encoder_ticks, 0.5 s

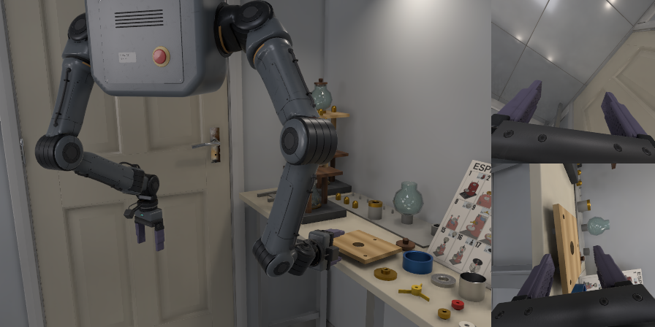R joints -40 34 -44 73 78 17 152, 145 -432 851, 94 -27 -20, 19 -5 98, 62. L joints -33 3 -8 100 5 -67 -17, 199 214 746, 0 0 -100, 34 94 0, 94. Torso joints 583. Base. Camera -1038 -653 1357, 90 37 -22, 38 -93 -2
1591,2439,1550,2876,2936,2243,3781,62,1675,2080,1957,3185,2108,1284,1859,94,583,0,0,2048

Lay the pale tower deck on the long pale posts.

1586,2414,1658,2899,2828,2276,3731,62,1674,2081,1957,3189,2109,1282,1859,94,582,0,0,2048
